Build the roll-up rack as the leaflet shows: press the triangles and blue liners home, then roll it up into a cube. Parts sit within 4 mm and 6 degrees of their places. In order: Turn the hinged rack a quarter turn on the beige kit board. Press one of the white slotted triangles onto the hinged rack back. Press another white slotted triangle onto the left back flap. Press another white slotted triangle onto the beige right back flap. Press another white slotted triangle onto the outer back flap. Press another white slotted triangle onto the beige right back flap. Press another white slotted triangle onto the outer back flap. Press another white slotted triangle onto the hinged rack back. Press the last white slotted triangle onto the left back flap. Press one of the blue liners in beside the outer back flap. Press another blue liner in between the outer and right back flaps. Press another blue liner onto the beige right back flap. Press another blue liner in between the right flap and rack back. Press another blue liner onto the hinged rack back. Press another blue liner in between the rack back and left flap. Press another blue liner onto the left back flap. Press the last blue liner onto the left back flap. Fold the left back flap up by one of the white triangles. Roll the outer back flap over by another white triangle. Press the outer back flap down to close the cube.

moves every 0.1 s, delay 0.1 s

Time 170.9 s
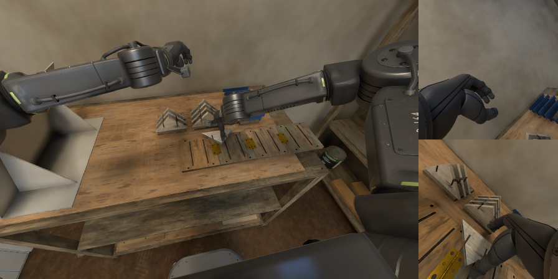C549 R512615359501600498480502598081t513492604i520587605m505586605r492533556l483533550e582537316 L484558375530578555493559420016t513475604i520446605m506446605r492466556l482467549e406541291 E489550

R500518499
R500514498
R500511498
R500507499
hold
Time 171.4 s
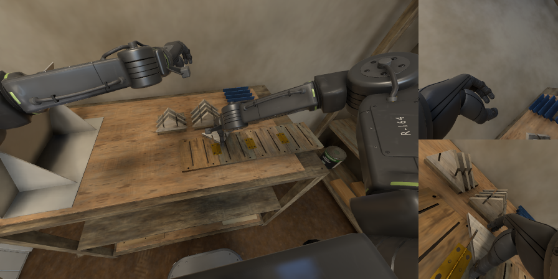C549 R512623359501600498480502598081t513492604i520587605m505586605r492533556l483533550e581542318 L484559375530578555493559420016t513475604i520446605m506446605r492466556l482467549e406541291 E489550

hold
hold
Rt500506500i500495500m500495500
hold
Rt500505500i500496500m500495500
Rt500505500i500496500m500495500
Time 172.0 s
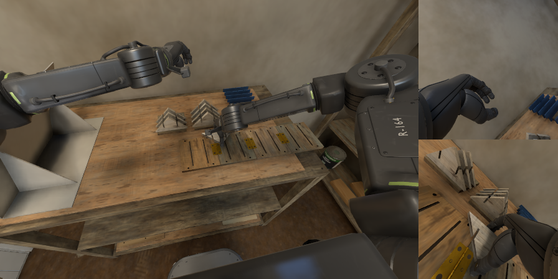C549 R512624359501600498480502598073t513497605i520582606m505583605r492533556l483533550e580543318 L484559375530578555493559420016t513475604i520446605m506446605r492466556l482467549e406541291 E489550

Rt500506500i500495500m500495500
Rt500501500m501500500
Rt500505501i500499500m500499500r500500499
Rt500508501i500499501m500498500r500500498l500500498
Rr500500497
Ri499496501m500496500l500500498
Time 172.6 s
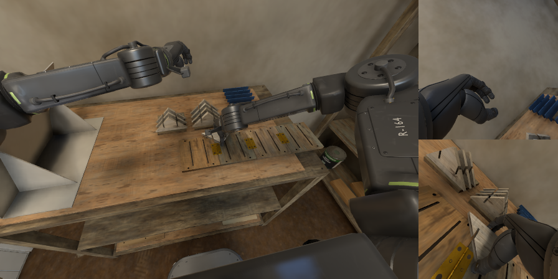C549 R512624359501600498480502598068t513500605i520580605m505580605r492533555l483533550e580543318 L484559375530578555493559420016t513475604i520446605m506446605r492466556l482467549e406541291 E489550

Rr500500497l500500498
Rl500500498
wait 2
Rr500501499l500501499
hold
R500498499
R500495499
R500492499r499501499
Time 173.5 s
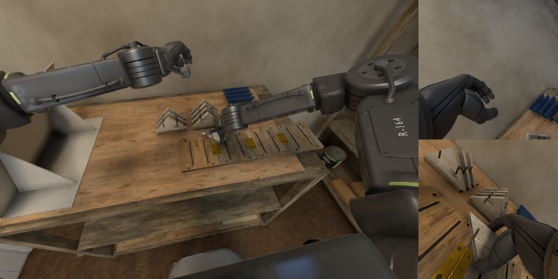C549 R512624359501600498480502598067t513500605i520580606m505580605r492534550l482534546e580543318 L484559375530578555493559420016t513475604i520446605m506446605r492466556l482467549e406541291 E489550

R500490498e500492499
R500490498
R500490499
R500490499
R500490499
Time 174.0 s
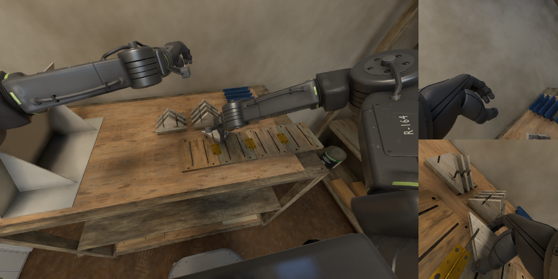C549 R512621359501600498480502598067t513500605i520580606m505580605r491535550l482534545e581541317 L484559375530578555493559420016t513475604i520446605m506446605r492466556l482467549e406541291 E489550

R500492499
R499494499
hold
hold
hold
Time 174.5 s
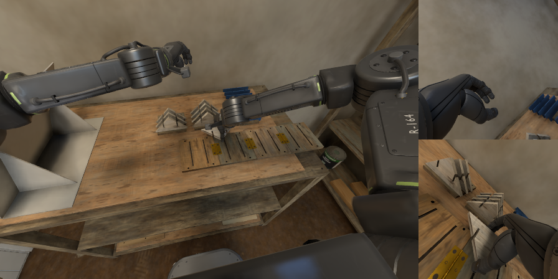C549 R512618359501600498480502598067t513500605i520580606m505580605r491535550l482534545e581539317 L484559375530578555493559420016t513475604i520446605m506446605r492466556l482467549e406541291 E489550

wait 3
R500491499
R500482499
R500472499
R501467499e504481494
R505464501499500501500
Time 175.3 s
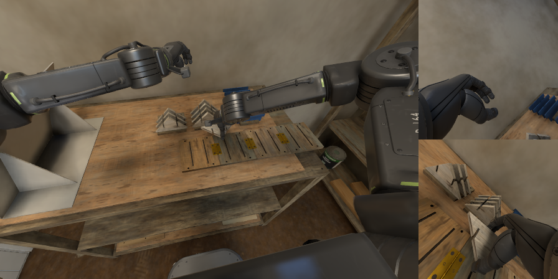C549 R512613359501600498480502598067t513500605i520580606m505580605r491535550l482534545e582537316 L484559375530578555493559420016t513475604i520446605m506446605r492466556l482467549e406541291 E489550

R510464503497499502500 L500500498501501500500
R517468507494498503500 L504503494503501500500
R524472511492498505500 L510508488506502499500
R529477514491498506500 L520515480511504499500
R532479515490498507500 L528522472516506499500
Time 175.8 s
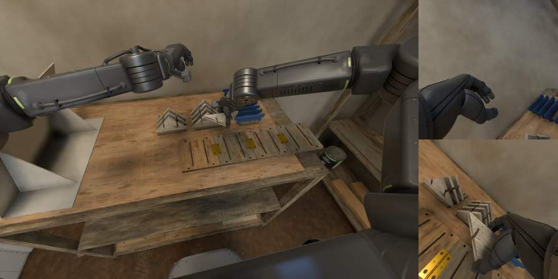C549 R517600362498600492478507597067t513500605i520580606m505580605r491535550l482534545e589531311 L486560374530576557493562422016t513475604i520446605m506446605r492466556l482467549e405543291 E489550

R533481516490498507500 L534526466520507498500e504545504
R532482515490497507500 L536528463522507497500
R528484513491497506500e511505493 L537529461523508497500
R523486511493498505500e507504496 L538530461523508497500
R515491506495499503500e503501498 L539530461523508497500
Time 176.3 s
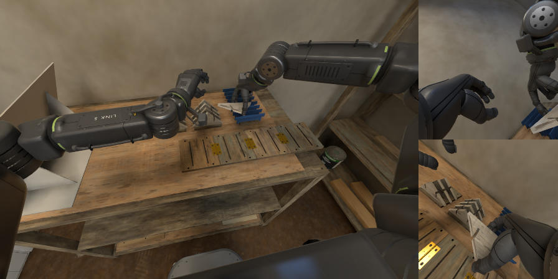C549 R529592368488597478473519595067t513500605i520580606m505580605r491535550l482534545e597533306 L499570362538558572488580442016t513475604i520446605m506446605r492466556l482467549e407561293 E489550

L539531464522508497500
L539530477520507497500
R499499499 L538529493516506498500e534533503
L533523510510504499500e534519507
L527518521e531510508
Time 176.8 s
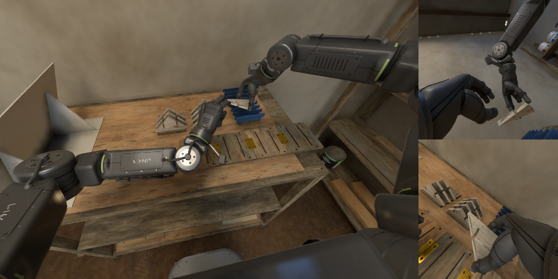C549 R533590370486595473472522593067t513500605i520580606m505580605r491535550l482534545e598533305 L515582351547533582487594469016t513475604i520446605m506446605r492466556l482467549e418581293 E489550

L519512524502501500500e526504508
L513508521
L507504513
hold
hold
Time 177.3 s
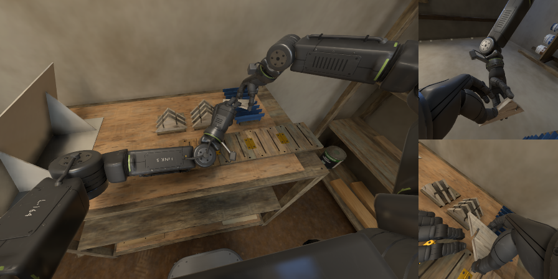C549 R533590370486595473472522593067t513500605i520580606m505580605r491535550l482534545e598533305 L524587359549529582487596474016t513475604i520446605m506446605r492466556l482467549e428584295 E489550

hold
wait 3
Rt499507500i501497500 L499499499
hold
hold
hold
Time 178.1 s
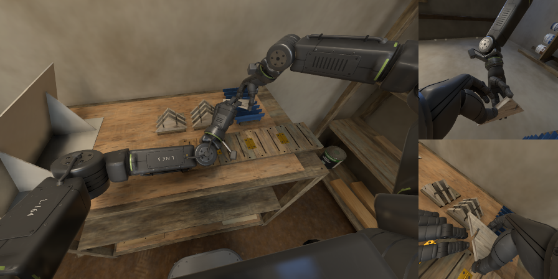C549 R533590370486595473472522593067t512500604i520580605m505580605r491535550l482534545e598533305 L524587360549529582487596474016t513475604i520446605m506446605r492466556l482467549e428584295 E489550

hold
L502500505500499500500
L506501510
L509503515
Rt501507501i499497500 L510504516
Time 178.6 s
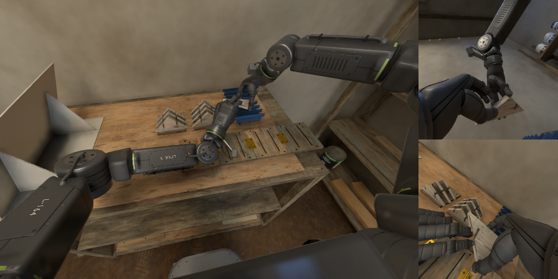C549 R533590370486595473472522593067t512500604i521580605m505580605r491535550l482534545e598533305 L526588362548529582487596474016t513475604i520446605m506446605r492466556l482467549e430584296 E489550

L509504515
L507504512
L504502507
hold
L500499500
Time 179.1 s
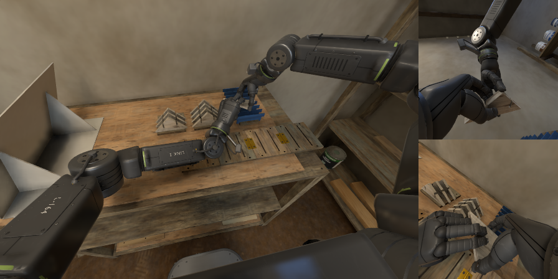C549 R533590370486595473472522593067t512500604i520580605m505580605r491535550l482534545e598533305 L529590368548529583487596474016t513475604i520446605m506446605r492466556l482467549e436584297 E489550

Lt500498500i500502500m500502500
Lt500496500i500505500m500505500
hold
Lt500496500i500505500m500505500
Lt500500501i500505500m500505500
Lt500501500i499505500m499500500
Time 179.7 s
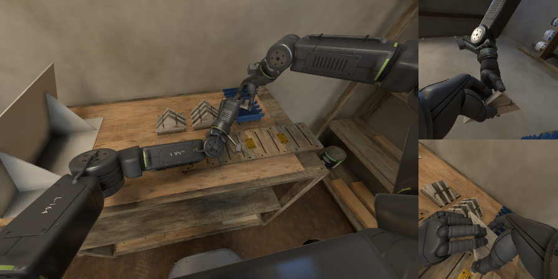C549 R533590370486595473472522593067t512500604i520580605m505580605r491535550l482534545e598533305 L529590368548529582487596474009t513472604i520451605m506450605r492466556l482467549e436584297 E489550

Lt500496499i499501499m500501499
Lt501490496i499502498m500502498r500500498l500500499
Lt501486495i499504497m500506497l500500498
Lt501488496i499505498r500500497l501500498
Ll501499498
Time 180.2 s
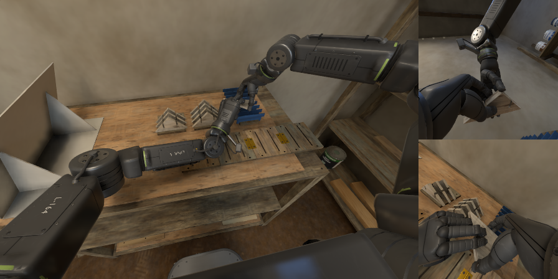C549 R533590370486595473472522593067t512500605i520580605m505580605r491535550l482534545e598533305 L529590368548529583487596474007t513471604i520452605m506451605r492466554l482467548e436584297 E489550

Lr500500498l501499498
Lr500500498
hold
Lr500500498l500500498
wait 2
Rt501503500i500498500m500498500 Lr500499498l500500498
Rt501500500i500500501m500499500
Rt500499500i500501500m500501500
Rt499499500i500502500m500502500
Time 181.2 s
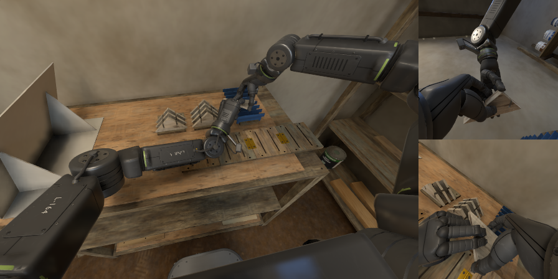C549 R533590370486595473472522593069t513499604i520581605m505580605r491535550l482534545e598533305 L529590368548529583487596474007t513471604i520452605m506452605r492466548l482466543e437584297 E489550

Rt499498500i500503499m500503500 Lr500499499l500499500
Rt500497500i500503500m500503500
Rt500494500i500505500m500505500r500500502l500500501
Rr500500503l500499502
Rl501498503
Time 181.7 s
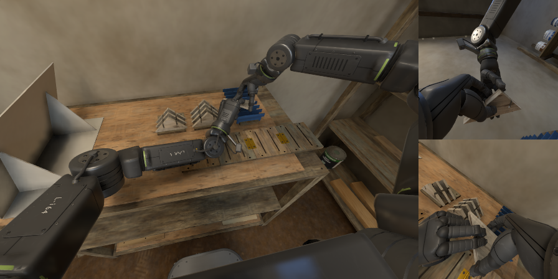C549 R533590370486595473472522593080t512493604i520586605m505585605r491535551l482534546e598533305 L529590368548529582487596474007t513471604i520452605m506452605r492465547l482465543e436584297 E489550

Rl501499502
R500495500i500499500r500500502
R501489502l500500501
R504480504501500500500l500500501
R508472506502500500500r500500501l500500501
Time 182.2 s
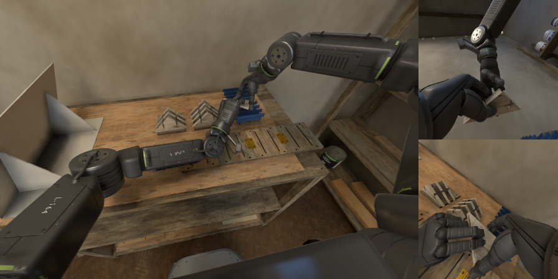C549 R533588370486595473472522594081t512492604i520586605m505587605r491535554l482532549e598533305 L529590368548529582487596474007t513471604i520452605m506452605r492465547l482465543e436584297 E489550

R519467509504499500500
R533464511508499501500r500499501
R547466511511499501500 L499499498498500499500
R556472510514498501500e528505474 L499500498495500498500
R561481508515498501500t500507501i500493501m500495500 L497501498491499497500
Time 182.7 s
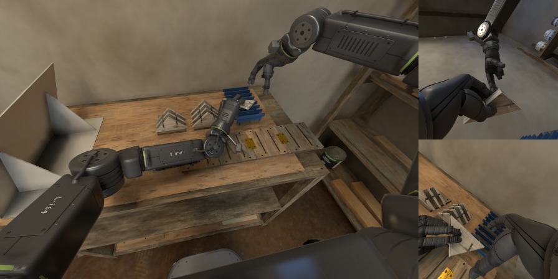C549 R546575375485597482471513595081t512492604i520586605m505587605r491534555l482532550e603532300 L529590368548530582487595472007t513471604i520452605m506452605r492465547l482465543e437584297 E489550

R561490506516498500500t500513501i500487501m500489500 L495501498487499495500e495497500
R554497504514498500500t500513500i500487500m500488500 L494501498484499494500
R541500502511499500500t500510500i500490500m500488500 L493501498482499493500
R526500501508499500500t500509500i500491500m500488500 L493501497481499493500
R513500500t500512500i500489500m500488500 L493502497481499493500
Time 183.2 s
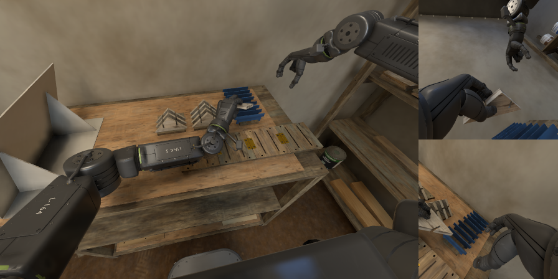C549 R568572378484599501468494595053t513507605i520571606m505573605r491534555l482532550e614538289 L527591367550543575495588453007t513471604i520452605m506452605r492465547l482465543e434584297 E489550

Rt500511500i500489500m500488500 L493501497481499493500
Rt500510500i500488500m500488500 L493502498481498493500e495492503
Rt500509500i500493500m500495500 L493501498481498493500e495490503
R499499498t500504500i500495500m500495500 L493502498481499493500e495490503
Rt500501499i500497499m500499499 L493502498481499493500e494490502
